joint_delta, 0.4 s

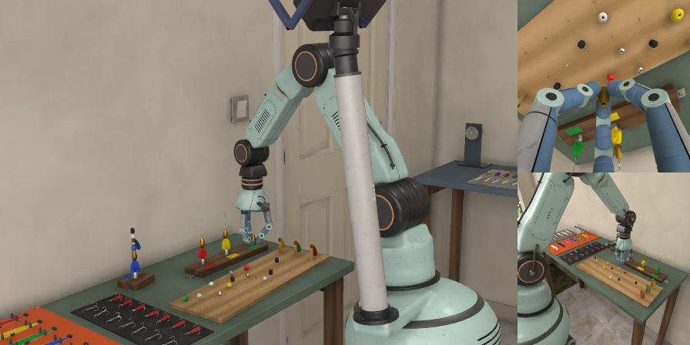R joints 8 21 111 2 40 -42, 435 -57 107, 0 1 -100, 84 54 0, 10, tips 0 -13 146, 11 6 147, -12 6 147. Torso joints 265. Base. Camera -676 1250 679, 62 -75 -22, -77 -63 -2

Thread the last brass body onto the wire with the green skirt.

R564543292504669440490t500507497i492495496m508495496
